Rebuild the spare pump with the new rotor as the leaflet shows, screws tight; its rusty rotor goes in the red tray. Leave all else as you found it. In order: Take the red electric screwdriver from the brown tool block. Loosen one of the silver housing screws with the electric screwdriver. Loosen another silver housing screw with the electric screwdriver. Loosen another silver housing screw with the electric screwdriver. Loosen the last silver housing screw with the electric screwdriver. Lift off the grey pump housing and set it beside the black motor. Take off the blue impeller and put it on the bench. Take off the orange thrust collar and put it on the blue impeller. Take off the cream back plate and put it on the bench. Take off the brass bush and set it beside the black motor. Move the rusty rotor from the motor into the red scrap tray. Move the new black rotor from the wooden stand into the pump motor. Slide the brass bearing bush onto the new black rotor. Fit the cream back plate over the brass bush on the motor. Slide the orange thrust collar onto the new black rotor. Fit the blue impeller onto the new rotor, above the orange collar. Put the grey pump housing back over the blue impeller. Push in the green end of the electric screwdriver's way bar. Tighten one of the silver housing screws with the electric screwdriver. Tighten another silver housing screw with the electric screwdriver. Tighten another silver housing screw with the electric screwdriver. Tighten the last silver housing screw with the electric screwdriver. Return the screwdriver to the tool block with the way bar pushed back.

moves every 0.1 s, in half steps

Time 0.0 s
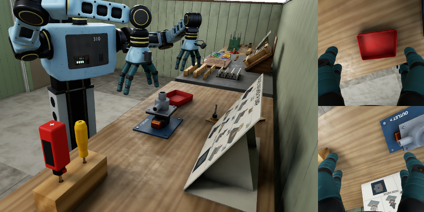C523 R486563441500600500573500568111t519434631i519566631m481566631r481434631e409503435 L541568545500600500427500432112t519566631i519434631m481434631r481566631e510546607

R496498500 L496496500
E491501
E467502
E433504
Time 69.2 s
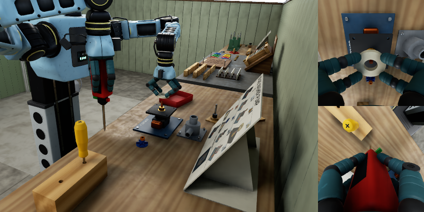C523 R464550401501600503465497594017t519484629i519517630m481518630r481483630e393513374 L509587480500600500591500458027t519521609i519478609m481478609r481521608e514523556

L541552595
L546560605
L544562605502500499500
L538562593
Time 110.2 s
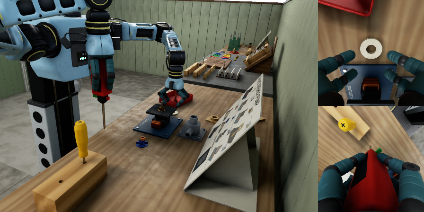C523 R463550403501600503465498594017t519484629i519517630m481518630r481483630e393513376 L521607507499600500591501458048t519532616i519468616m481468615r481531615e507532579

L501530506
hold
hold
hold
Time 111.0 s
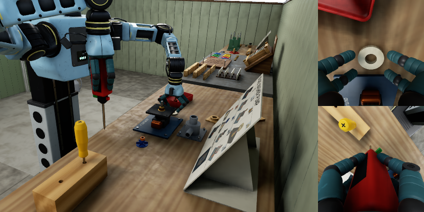C523 R463550403501600503465498594017t519484629i519517630m481518630r481483630e393513376 L522615508500600500591500458048t519532616i519468616m481468615r481531615e507534579

L499532503t500494495i500505495m500505495r500495495
L498520501t500490493i500510493m500510494r500490494
L496510502t500491495
L496504502t500491497i500509497m500509497r500491497
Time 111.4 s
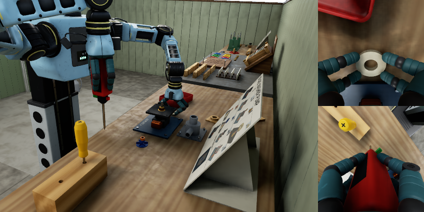C523 R463550403501600503465498594017t519484629i519517630m481518630r481483630e393513376 L522619508500600500591500458030t519523610i519477610m481477610r481523610e507536578

L499502503t500499498i500502498m500502498r500498498
Lt500499498i500503498m500503497r500497497
L499502503
Lt500496499i500505498m500506498r500494498
Li500506498m500506498r500493498
Lt500495498i500506497m500507497r500493497
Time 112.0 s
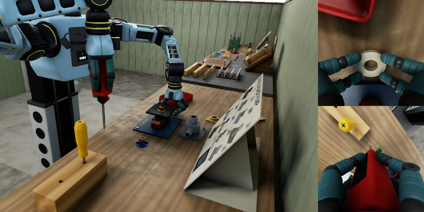C523 R463550403501600503465498594017t519484629i519517630m481518630r481483630e393513376 L522619508500600500591500458026t519521608i519478609m481478609r481522609e507536578

Li500507497
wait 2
L499484503
L499466503
L498450501t500496498i500506497m500506497r500494497
L497444497t500497499i500505498m500505498r500495498
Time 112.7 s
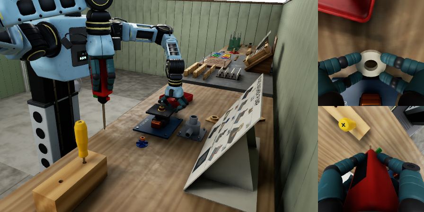C523 R463550403501600503465498594017t519484629i519517630m481518630r481483630e393513376 L522615508501600500591499458026t519521608i519478609m481478609r481522609e507535579

L495444494i500505497m500506497r500494497
L492444488t500496498i500506497
L490448483i500507496m500507496r500493496
Re503498501 L486450473498500501500i500506497m500506497r500494497e508478483
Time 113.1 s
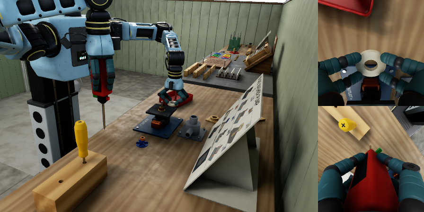C523 R463550403501600503465498594017t519484629i519517630m481518630r481483630e393513376 L521605506501600500591499458026t519521609i519478609m481478609r481522609e507532579

L478450457493500503500t500497499i500505498m500505498r500495498
L471448441489500505500
L463446422486500508500
L458446411486500508500t500496498i500505497m500506497r500494497
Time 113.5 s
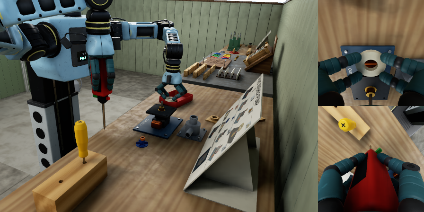C523 R463550403501600503465498594017t519484629i519517630m481518630r481483630e393513376 L517596496498600495591499458026t519521609i519478609m481478609r481522609e509528574

L458450411485500507500i500506497
L460454417487500506500t500495497i500507496m500507496r500493496
L465466432489500505500
L472482447491500504500
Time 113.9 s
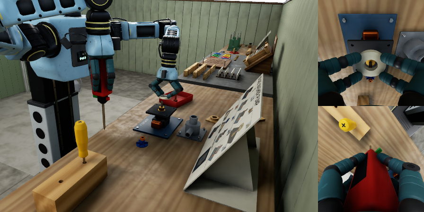C523 R463550403501600503465498594017t519484629i519517630m481518630r481483630e393513376 L509588480494599488591500458026t519521609i519478609m481478609r481522609e512527564

L483510468
L491530484t500497498i500505497m500505497r500495497e503510488
L497540497e502514495
L497536503e501514497
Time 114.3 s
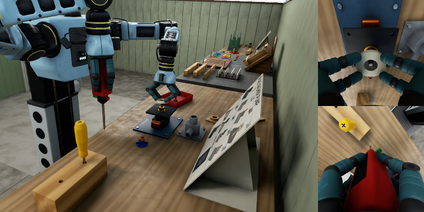C523 R463550403501600503465498594017t519484629i519517630m481518630r481483630e393513376 L507592476493599485591500459026t519521609i519478609m481478609r481522609e513528560

L499524503r500495498e501512497
Le500506500
hold
hold
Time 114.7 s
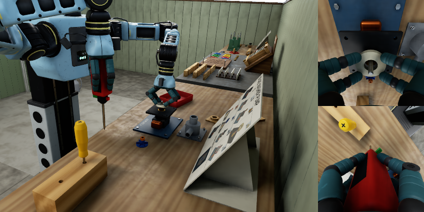C523 R463550403501600503465498594017t519484629i519517630m481518630r481483630e393513376 L507596476493599485591500459026t519521609i519478609m481478609r481522609e513530560

hold
hold
L499500503499500503500
L498504501497500503500
L497506499
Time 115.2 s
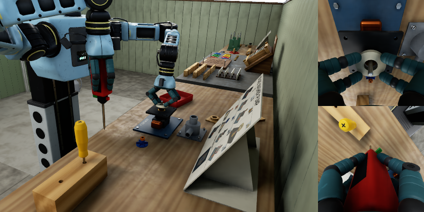C523 R463550403501600503465498594017t519484629i519517630m481518630r481483630e393513376 L507597475492598484591501459026t519521609i519478609m481478609r481522609e513530560

L497504499
L497504499502502499500
L498504501507502497500
L496506502513500494500
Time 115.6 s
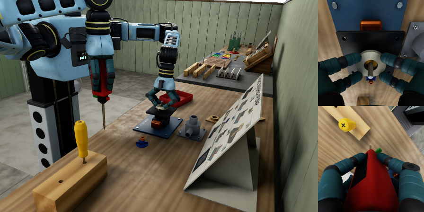C523 R463550403501600503465498594017t519484629i519517630m481518630r481483630e393513376 L507598475493599487591501458026t519521609i519478609m481478609r481522609e513531559

L499506503516500493500
L499506503520500491500
L499506503520500491500
L496506502
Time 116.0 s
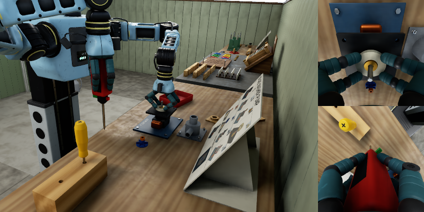C523 R463550403501600503465498594017t519484629i519517630m481518630r481483630e393513376 L507600475498600498591501458026t519521609i519478609m481478609r481522609e513529552

L496504502
L497502503501500497500
hold
L499498503500500500500t500496498i500506497m500506497r500494497
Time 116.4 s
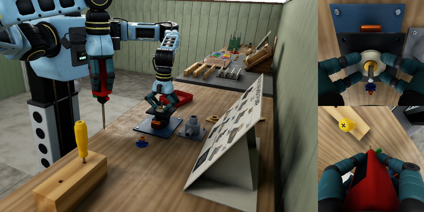C523 R463550403501600503465498594017t519484629i519517630m481518630r481483630e393513376 L507600475499600500591501458026t519521608i519478609m481478609r481522609e513529551

Lm500507497
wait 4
L499496503m500506497
Lt500498499i500502499m500502499r500498499
L499494503t500501500i500499500m500499500r500501500
L499490503t500503500i500497500m500497500r500503500
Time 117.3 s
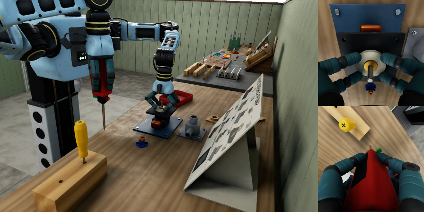C523 R463550403501600503465497594017t519484629i519517630m481518630r481483630e393513376 L507600475499600500591501458027t519521608i519478609m481478609r481522609e513529551

L497472503t500504501i500496501m500496501r500504501
L496452502t500500501i500501500m500501500r500499500
L491444489t500497499i500505498m500505498r500495498
L484452470t500498500i500503500m500503500r500498500
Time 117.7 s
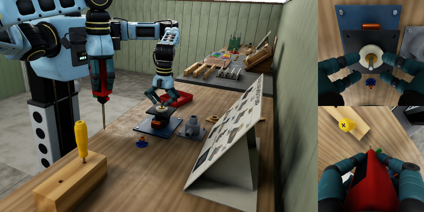C523 R463550403501600503465498594017t519484629i519517630m481518630r481483630e393513376 L507594475499600499591501458028t519522609i519478609m481477609r481522609e513527551

L471482441t500498499i500502499m500502499r500497499
L460514415t500500501i500499501m500500501r500501501
L452536399501500497500
L450544393
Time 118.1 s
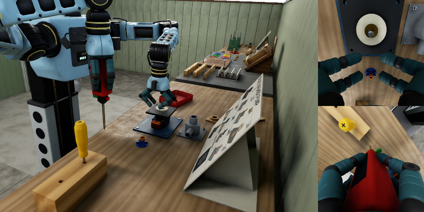C523 R463550403501600503465498594017t519484629i519517630m481518630r481483630e393513376 L501594461499600500591501458026t519521609i519479609m481479609r481521609e512527536

L447544392
L446544395
L449540402
L456538412
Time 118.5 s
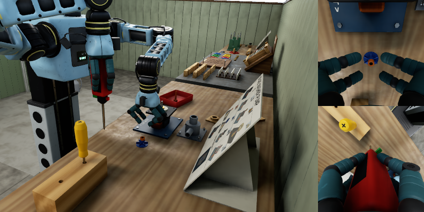C523 R463550403501600503465498594017t519484629i519517630m481518630r481483630e393513376 L492602442499600502591501458027t519522609i519478609m481479609r481522609e504533516

L469534435
L479530459
L490520483
hold
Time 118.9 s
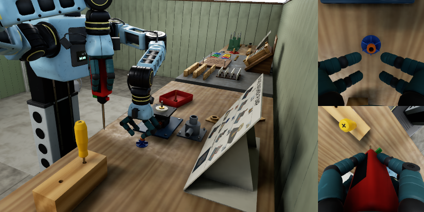C523 R463550403501600503465498594017t519484629i519517630m481518630r481483630e393513376 L488608433499600501591501458027t519522609i519478609m481479609r481522609e498537507

hold
hold
hold
L499512503499500498500
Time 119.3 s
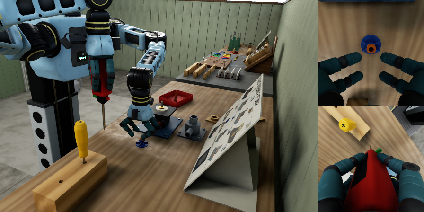C523 R463550403501600503465498594017t519484629i519517630m481518630r481483630e393513376 L488608432500600500591500458027t519522609i519478609m481479609r481522609e498537507

L500526504
L500536504
L500532504t500495500i500505500m500505500r500495500
L500522504
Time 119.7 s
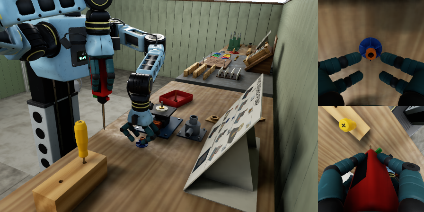C523 R463550403501600503465498594017t519484629i519517630m481518630r481483630e393513376 L488614433500600500591500458025t519520609i519479609m481480609r481521609e497540507

L499510503t500495500i500505500m500505500r500495500
Lt500495500i500505500m500505500r500495500
L499498503t500495500i500505500m500505500r500495500
Lt500499500i500501500m500505500r500495500
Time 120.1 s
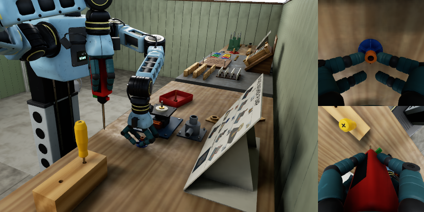C523 R463550403501600503465498594017t519484629i519517630m481518630r481483630e393513376 L488616433500600500591500458013t519514610i519485610m481486609r481515609e497541506

Li500499500m500505500r500495500
Lt500501499m500505500r500495500
Lm500505500r500495500
Lm500505500r500495500
